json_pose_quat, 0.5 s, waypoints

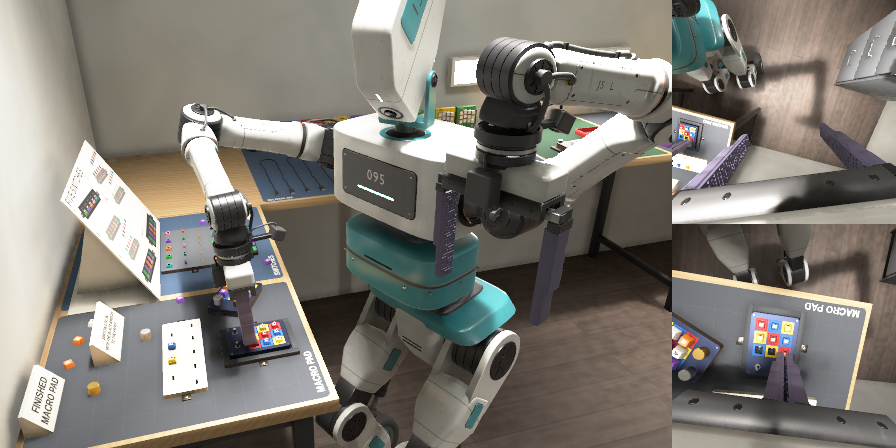R 426 -53 839, -3 9 -100, 42 91 7, 3. L 343 398 1126, 0 0 -100, 0 100 0, 128. Base. Camera 857 723 1492, -58 -69 -43, -76 65 -1
{"right": {"position": [0.426, -0.053, 0.839], "rotation": [0.023, -0.212, -0.976, -0.039], "gripper": 0.003}, "left": {"position": [0.343, 0.398, 1.126], "rotation": [0.000, 0.000, -1.000, 0.000], "gripper": 0.128}, "base": [0.000, 0.000, 0.000]}

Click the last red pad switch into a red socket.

{"right": {"position": [0.429, -0.057, 0.834], "rotation": [0.012, -0.212, -0.977, -0.020], "gripper": 0.000}}
